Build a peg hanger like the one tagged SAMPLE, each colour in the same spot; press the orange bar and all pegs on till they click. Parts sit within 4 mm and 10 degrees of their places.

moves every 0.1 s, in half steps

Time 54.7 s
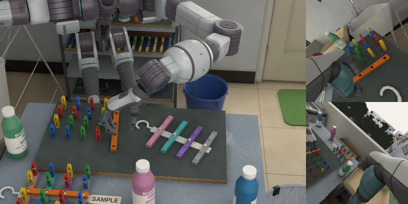C538 R361718612500600501525501403119t521486652i530630654m506630655e289742689 L471793583500600490600500500040t521472654i530411655m506412655e571753667

L500528500501500499500
L500522500
L500512500
hold
hold
hold
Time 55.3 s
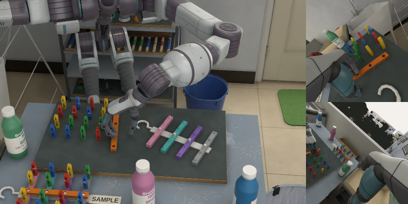C538 R361718612500600500525500403119t521486652i530630654m506630655e289742689 L471796583500600491600500500040t521472654i530412654m506412655e571755667

L500504486e493494493
L500504469e483492488
L501504449
L501502438499500499500
L501504435
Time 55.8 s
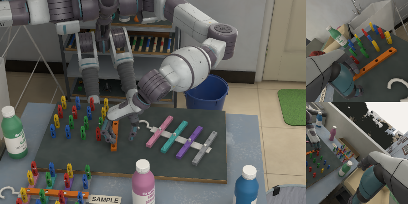C538 R362718612500600501525501403119t521486652i530630654m506630655e289742688 L471796574499600491600501499040t521473654i530412654m506412655e564755663

L501504432
L499504442e454494472
L499502456e465490481
L502498476
L502494490
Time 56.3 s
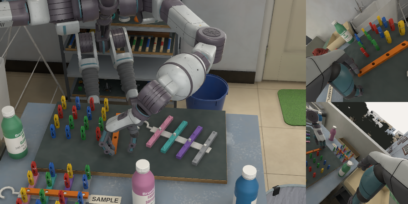C538 R361718612500600501525501403119t521486652i530630654m506630655e289742688 L471796561499600491600500499040t521473654i530412654m506412655e554754657

L501478499
L499466501
L499474501
hold
hold
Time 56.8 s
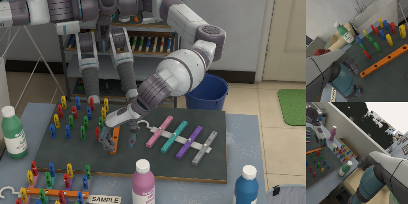C538 R361718612500600500525501403119t521486652i530630654m506630655e289742688 L471791561500600490600500500040t522473654i530411654m506412655e553752656

hold
L500500500
hold
Lt500504501i499494502m500505497
Lt500517502i497481503m501521484
Lt500531500i494468500m502532461
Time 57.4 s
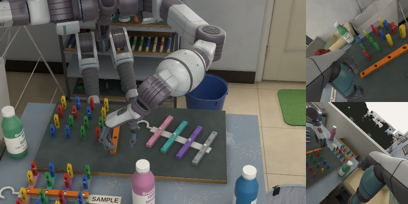C538 R361718612500600501525501403119t521486652i530630654m506630655e289742688 L471791560500600490600500500045t521478655i529404657m506420650e553752656

Lt500534498i493468497m502527450
Lt500526496i494478495m502513461
Li497490497m501501479
Lm501500491
Lm500500495
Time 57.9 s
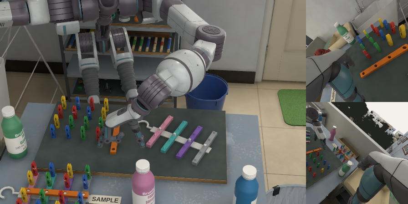C538 R362718612500600501525501403119t521486652i530630654m506630655e289742688 L471791560500600490600500500085t521513652i522370653m509445596e553752656

hold
hold
hold
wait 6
L500472500500494500500t500493502i500507502
L499442501500488500500t500489502i500511502e507464507
